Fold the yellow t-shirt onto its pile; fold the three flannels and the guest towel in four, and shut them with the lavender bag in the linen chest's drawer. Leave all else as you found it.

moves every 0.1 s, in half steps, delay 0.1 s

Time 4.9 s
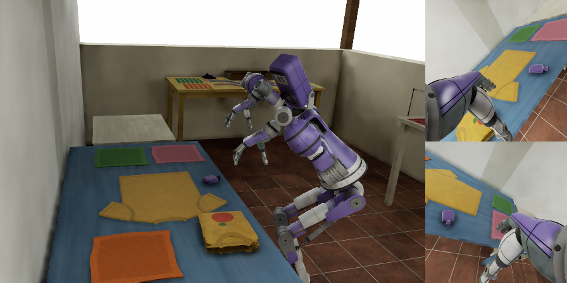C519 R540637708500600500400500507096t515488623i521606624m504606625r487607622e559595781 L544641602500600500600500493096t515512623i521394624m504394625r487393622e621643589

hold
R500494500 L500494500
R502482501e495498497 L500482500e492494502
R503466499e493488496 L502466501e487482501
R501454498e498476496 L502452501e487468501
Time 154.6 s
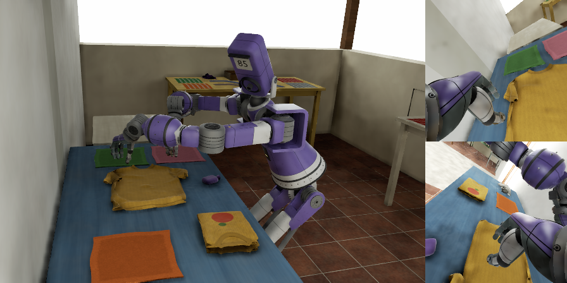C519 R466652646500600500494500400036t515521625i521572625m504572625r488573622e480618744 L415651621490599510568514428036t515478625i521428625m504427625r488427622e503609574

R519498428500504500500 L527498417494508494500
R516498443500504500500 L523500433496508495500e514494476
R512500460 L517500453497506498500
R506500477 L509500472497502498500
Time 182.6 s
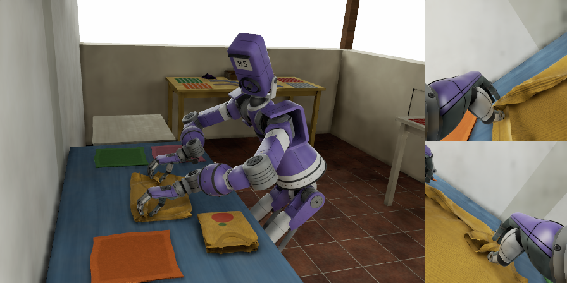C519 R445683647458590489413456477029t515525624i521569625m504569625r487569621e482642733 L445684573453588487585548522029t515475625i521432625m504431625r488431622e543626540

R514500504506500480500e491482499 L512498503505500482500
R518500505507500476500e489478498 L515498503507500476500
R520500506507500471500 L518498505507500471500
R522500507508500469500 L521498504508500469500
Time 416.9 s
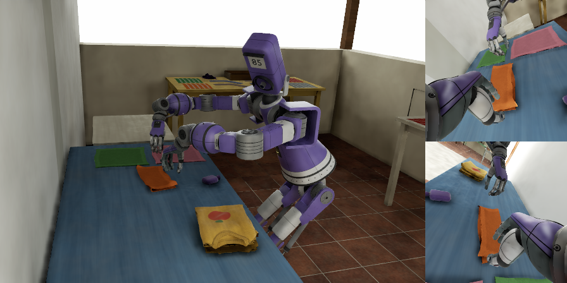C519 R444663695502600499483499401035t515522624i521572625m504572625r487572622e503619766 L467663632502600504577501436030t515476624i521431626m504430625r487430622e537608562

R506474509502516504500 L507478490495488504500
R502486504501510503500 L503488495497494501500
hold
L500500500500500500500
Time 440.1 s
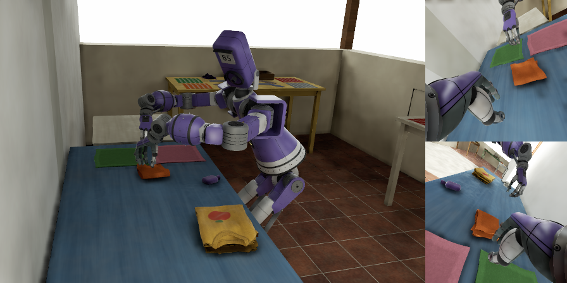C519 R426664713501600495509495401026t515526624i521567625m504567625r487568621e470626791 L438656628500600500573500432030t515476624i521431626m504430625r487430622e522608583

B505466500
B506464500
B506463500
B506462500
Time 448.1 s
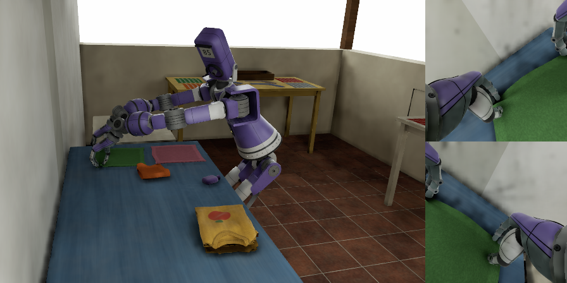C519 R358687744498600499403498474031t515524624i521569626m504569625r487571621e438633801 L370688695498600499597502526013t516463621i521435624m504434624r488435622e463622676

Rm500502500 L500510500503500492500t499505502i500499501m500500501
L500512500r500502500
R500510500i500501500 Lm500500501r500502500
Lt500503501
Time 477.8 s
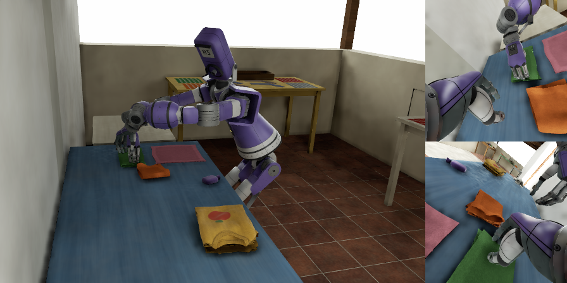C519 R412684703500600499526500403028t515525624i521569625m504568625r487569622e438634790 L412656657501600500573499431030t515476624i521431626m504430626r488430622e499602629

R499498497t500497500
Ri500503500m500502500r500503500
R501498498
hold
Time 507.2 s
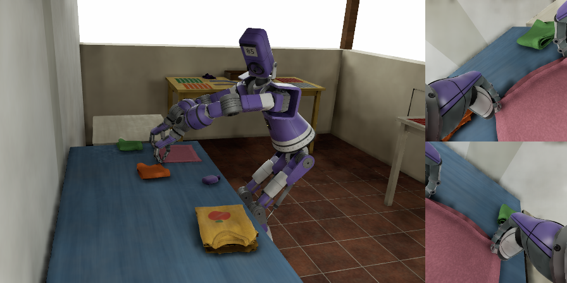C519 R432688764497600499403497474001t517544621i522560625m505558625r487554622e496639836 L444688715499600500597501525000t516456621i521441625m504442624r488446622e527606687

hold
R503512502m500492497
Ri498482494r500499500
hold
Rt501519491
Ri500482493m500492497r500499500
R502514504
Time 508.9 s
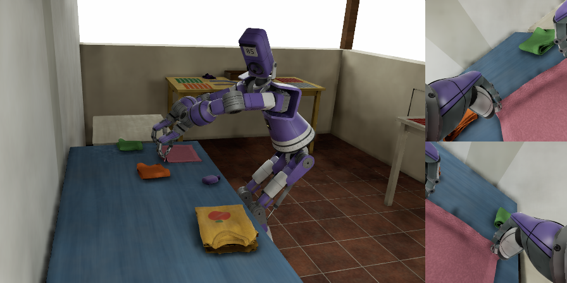C519 R435680765493600499403493475000t517543622i520560626m504557625r487552622e496637839 L448680715494600498596507526000t517456622i522442625m504442625r488446622e530601683

R526472508498500511500 L528472509498500511500
R531474508498500511500 L532474509498500511500e517480482
R535478509498500511500 L534476510498500511500i498516494
R538480511497500512500e509498533 L537480510497500512500
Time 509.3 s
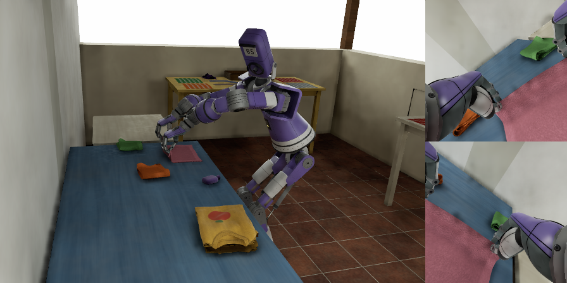C519 R441674766485599497404485475000t517543622i520560626m504557625r487552622e498638845 L454674717486599496595515526000t517456622i522442625m504443625r488447622e534597678

R539484509497500512500 L537484510497500512500m500508496
R538490511498500511500 L537490510496500509500t501480491r500501500
R537498510496500509500 L538498508496500509500
R537502510495500511500 L538504511497500512500
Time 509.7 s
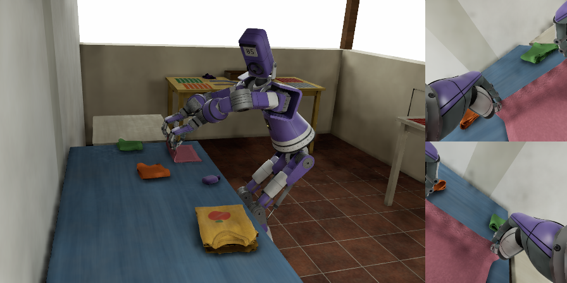C519 R449672768477597494406476475000t517543622i520560626m504557625r487552622e500639851 L462671719477597494594524525000t517456622i521442625m503443625r488448622e538597674

R538508511497500512500 L538510511497500512500i499517493m501508496
R539512509498500511500 L538512511496500509500e504514493
R537514510498500511500e516512520 L538514508496500509500e503514495
R537514510498500511500 L537514510498500511500e503516495
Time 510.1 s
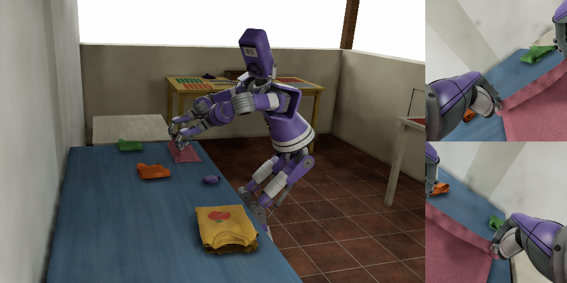C519 R457674770469595492408468476000t517544622i521560626m504557625r487552622e504642856 L470673721469595491591532524000t517456622i521442626m504443625r488448622e540601672

R537516510499500509500 L537516510499500509500
R535520509498500506500 L534520510498500506500
R531522508499500504500 L531520508e507540493
R528526509499500504500 L529524507498500503500e508544491
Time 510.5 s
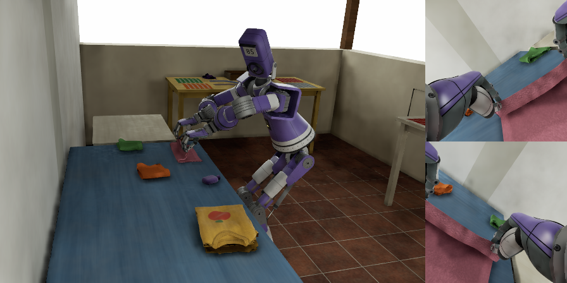C519 R464677772463593491410462476000t517544622i521560626m504557625r487552622e507645859 L477677723464593490590537524000t517456622i521442626m504443625r488448622e541607671

R524524507 L526526505498500503500
R524526507499500502500 L523528506
R518524505 L517524507499500502500
R512520503 L514518504
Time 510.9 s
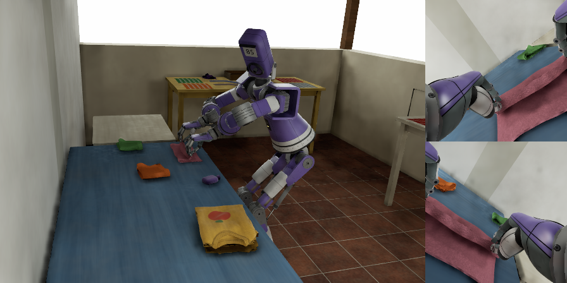C519 R469682774462592490411461477000t517544622i521560626m504557625r487552622e510649860 L481682724462592489589539524000t517456622i521442626m504443625r488448622e541613671

R508512503 L509512501
L503506499
hold
hold
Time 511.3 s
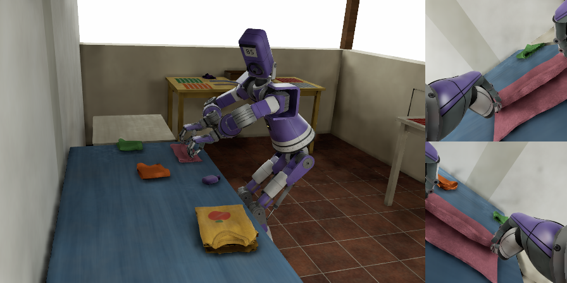C519 R470684774462592490411461477000t517544622i521560626m504557625r487552622e511649861 L483684725462592489589539524000t517456622i521442626m504443625r488448622e541614671

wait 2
Rt502520491
Rt501510495i500488495m500497498r500505500 L499498502t500490495i499510496m500503498r499495501
R499498497t499492501i500501499m500508500r500514500 Lt499508501i500497499m500493500r500487501
Rt498479502i500511499m500514500r500519500 L497498501502500501500t498521502i500487500m500486500r500484500
R497496498t498477503i500513500m500514500r500512499 L497498501t498524503i500486500m500485501r501489499
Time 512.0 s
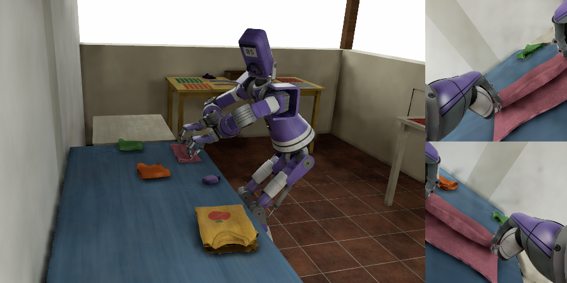C519 R469684774462592490411461477011t516537622i521562625m504564625r487564622e511649860 L482683725462592490589540524011t516463623i521438625m504436625r487437622e541614671

R497496498m500509500r500509500 L498498499t499517502m500491501r500490499
Rt500493501i500504500m500503500 L498498499t500507501i500496500m500497500
R499498497t500499500r500503500 L497496501501500498500t500501500
R499498497
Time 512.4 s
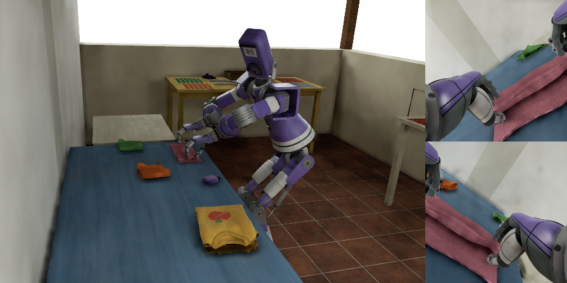C519 R469683773462592490411461477037t515521625i521573625m504573625r487572622e511649860 L482683725462592490589539524037t515480625i521427625m504428625r487428621e541614671

R497498498501500498500 L497498501
L498500499499500497500
R498498499 L497500501
R499498497499500497500 L497500501501500498500
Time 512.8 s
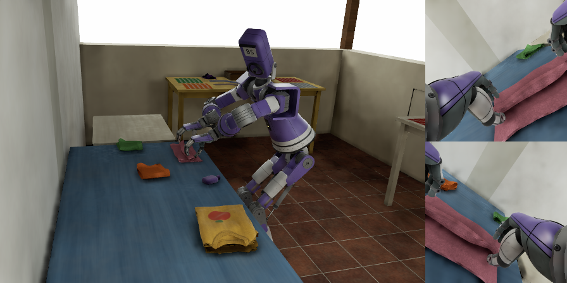C519 R469683773463592491411462476036t515521624i521573625m504573625r487573621e510649859 L481683725463593490589538524037t515479624i521427625m504428625r487427621e541613671

L497498501501502498500
R498500499501500498500 L498498499501500498500
R498500499502500497500e496490499 L498500499502500497500
R498500499e496490499 L497500501
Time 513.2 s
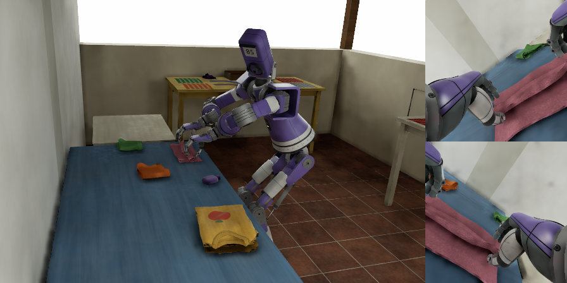C519 R468683772465593491410464476036t515521624i521573625m504573625r487573621e509648859 L481683725465593491590536524037t515479624i521427625m504428625r487427621e541613671

R497500501501500496500 L496500499501500496500
R497502501503500492500 L498502499501500491500
R496500499503500488500 L497500498503500488500
R494504498504500479500 L495502497506500480500e499478502
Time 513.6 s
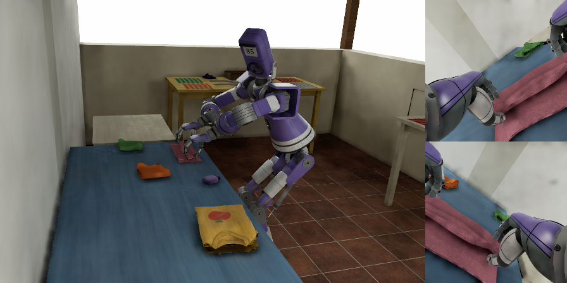C519 R468683772470595493408469476036t515521624i521573625m504573625r487573621e508647858 L480683725470595493592531525037t515479624i521427625m504428625r487427621e541611671

R492506497507500471500 L494504498507500471500
R492504497509500468500 L493504500509500468500
R497504498508500469500 L496506499508500469500
R500502500506500477500 L500504500506500477500
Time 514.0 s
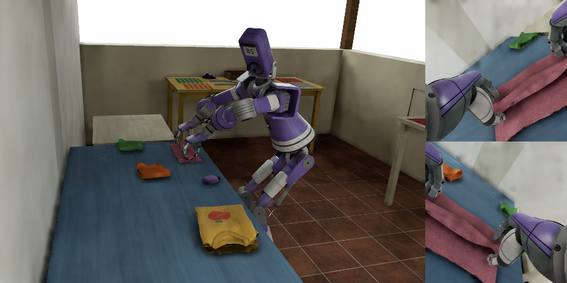C519 R467684772491600498404491475036t515521624i521573625m504573625r487573621e505644855 L480684725491600498596509526037t515479624i521427625m504428625r487427621e540606671

R508502503504500486500 L508502503504500486500e499488502
R524502507502500494500 L524502507503500492500e501490498
R541502510501500496500e504500512 L539502509
R549504513 L549502513499500497500
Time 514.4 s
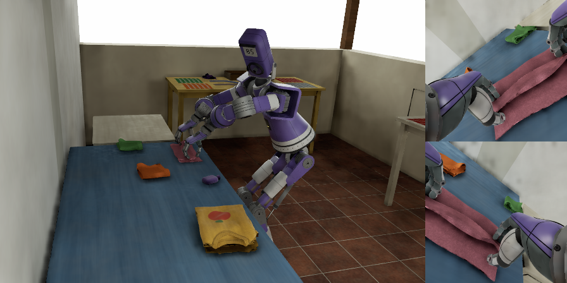C519 R473685774498600500403498475036t515521624i521573625m504573625r487573621e505644856 L485685726499600500597501526037t515479624i521427625m504428625r487427621e541604671

R550498514501500498500 L550498514
R552506515 L553504514501500498500
R553502514 L553500514
R552500513i500499500 L550500514
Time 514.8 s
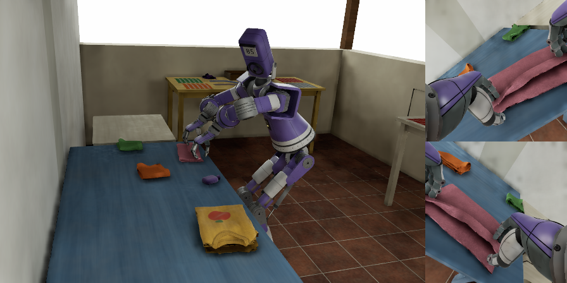C519 R483685776499600500403499474036t515521624i521573625m504573625r487573621e507645859 L496685729499600501597501526037t515479624i521427625m504427625r487427621e543605670

R549500513 L549502513
R536500512 L537502510e498502503
R523500506 L523500506
R511498502500496500500 L510496499498504499500
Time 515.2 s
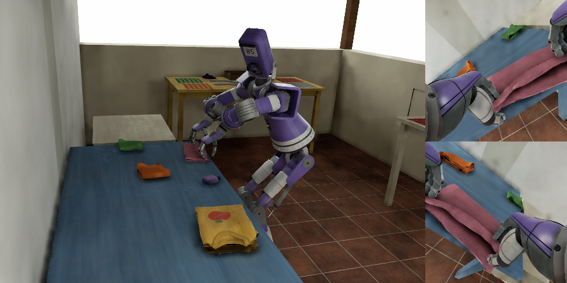C519 R491685779499600500403499475036t515521624i521572625m504573625r487573621e509646860 L504685731499600501597501526037t515479624i521427625m504427625r487427621e543607669

R503494499500492500500 L504492493500506500500
R500488500500488500500e495482511 L502486489500508500500
R498482499500486500500 L503480485500512500500
R497476501500482500500 L502474479500516500500
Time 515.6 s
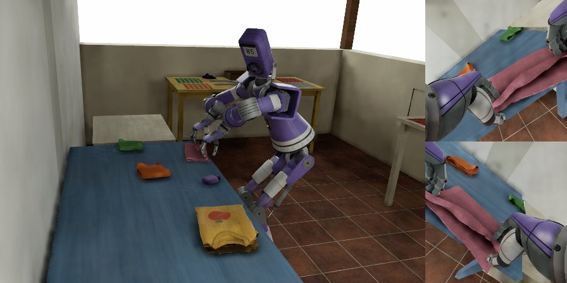C519 R492683779499600500406499467036t515521624i521572625m504573625r487573621e509644862 L505682729499600500598501520037t515479624i521427625m504427625r487427621e547604666

R498470499499476502500 L502468475500518500500
R496466499499474502500 L502464472499520502500
R496464499499470502500 L499460468501524503500e575494463
R494460498499466502500 L499456461501528503500
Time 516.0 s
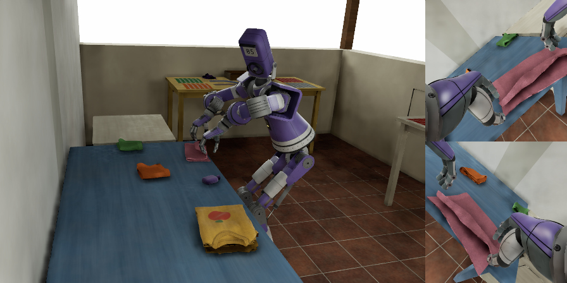C519 R491676779498600499414498450036t515521624i521572625m504573625r487573621e509638867 L505674723498600500600502504037t515479624i521427625m504427625r487427621e560600659

R494460498499466502500 L499454458499528502500
R491458499499466502500 L495454461500528500500
R491462499500468500500 L493458464502526501500e568504485
R492470497500474500500 L494464470501520503500
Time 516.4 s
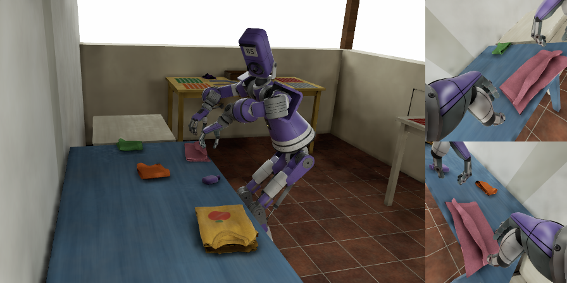C519 R489667778497600498429497430036t515521624i521572625m504573625r487573621e509630871 L504665715497600501599503484037t515479624i521427625m504427625r487427621e577599654

R492478497500480500500 L496474478499516502500
R496486499 L496484488
hold
hold
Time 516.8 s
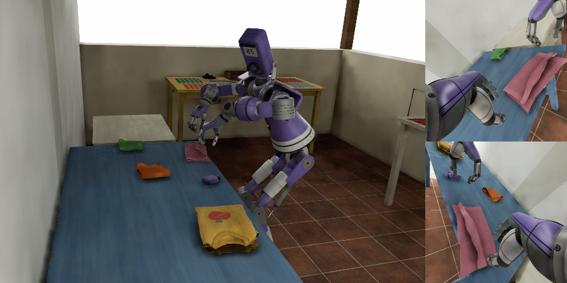C519 R488664778497600498435497424036t515521624i521572625m504573625r487573621e509628872 L503661712496600501597504477037t515479624i521427625m504427625r487427621e581599653

hold
R497500498500506500500t500494500i500506500m500506500r500506500 L497502508501496498500t500505500i500495500m500495500r500494500
R496500495501512498500t500493500i500507500m500507500r500507500 L492502519499490497500t500507500i500494500m500493500r500493500
R493502493502520497500 L488504528499486494500
R492504490503526495500 L486504536500482493500
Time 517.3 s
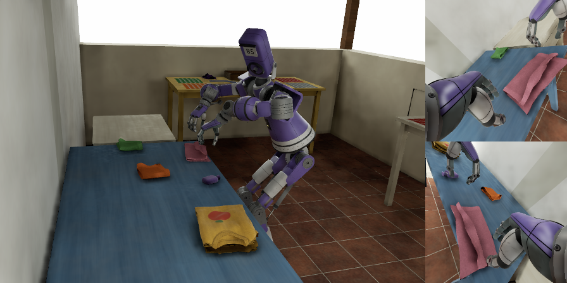C519 R488664777498600499431498428047t515516624i521578625m504578625r487578621e507629870 L502661714498600501598503482047t515484624i521422625m504422625r487421621e575597655

R491506489504528493500e476504465 L483508539498478492500i500499500
R491508489504528493500 L483512539498478492500
R492512490504528493500 L485516538500480493500
R492514490503526495500 L485518533501480496500e436494532
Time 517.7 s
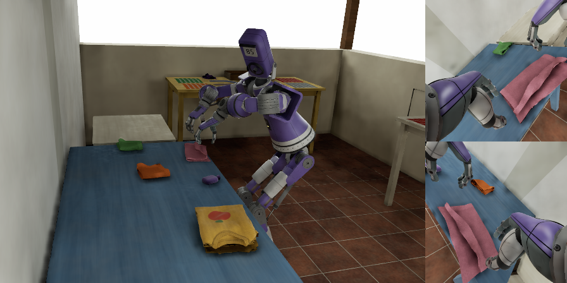C519 R486665775502600501419502441050t515515624i521579625m504579625r487579621e504630864 L500663722503600500600497495050t515486624i521421625m504420625r487420621e563595659

R494516491503524495500 L487522530501482496500e443494532
R494518494502522497500 L489524527501484496500e451502527
R496522495502518497500 L492528523501486496500
R496522495501516498500 L492526519499488497500
